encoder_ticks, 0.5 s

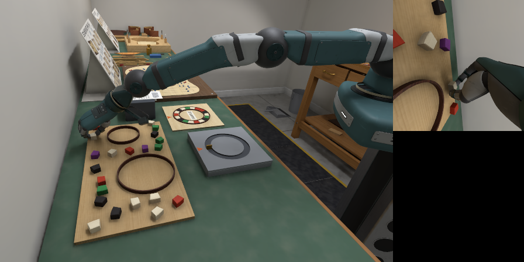R joints -19 84 31 16 -50, 854 263 27, 49 -32 -81, 54 84 0, 5, tips 15 32 124, 16 61 125, 6 44 72. Torso joints 681. Base. Camera 376 767 429, 23 -83 -51, -95 -31 6
1827,2999,2397,2233,1475,5,15,32,124,16,61,125,6,44,72,681,0,0,2048

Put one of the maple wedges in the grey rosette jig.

1830,2928,2452,2300,1575,0,16,39,123,17,56,124,6,44,67,681,0,0,2048
